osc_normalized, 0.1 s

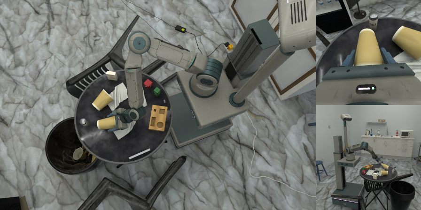R 630 6 773, 73 -18 -66, -24 -97 0, 75. Base. Camera 497 395 2058, -12 -29 -95, -93 36 1

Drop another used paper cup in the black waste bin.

[0.116, 0.082, 0.007, 0.000, -0.013, 0.025, -0.30, 0.000, 0.000, 0.000]
